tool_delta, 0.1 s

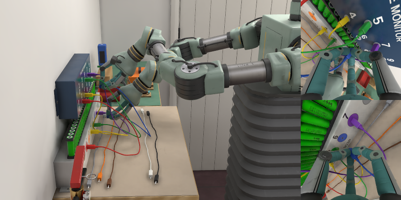R -155 563 1272, -71 70 -8, 70 71 8, 7, tips 0 -9 144, 12 5 144, -11 5 144. L -169 425 1233, -71 70 4, -70 -72 3, 6, tips 0 8 144, 11 -5 145, -12 -5 145. Base. Camera 635, 0 37 93, 100 0 0

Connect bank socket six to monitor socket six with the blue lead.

R501497515500500500494t500501499i486498493m513498494 L501501512499500500494t500494497i489505494m511505494 B500500500
